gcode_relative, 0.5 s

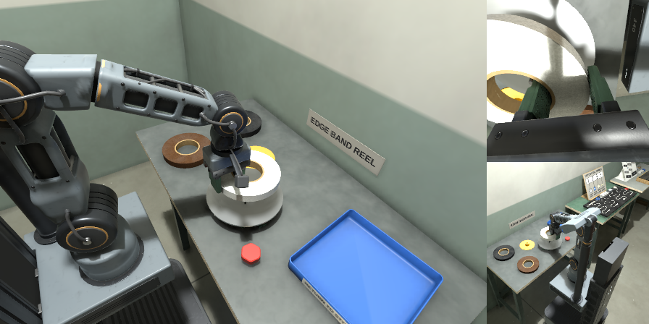R 363 -80 946, -1 0 -100, -100 5 1, 50. Base. Camera 136 -482 1421, 42 62 -67, 84 -55 2

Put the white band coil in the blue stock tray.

G91 G1 X35.1 Y-98.1 Z0.8 A0.0 B0.0 C0.0 S39.8
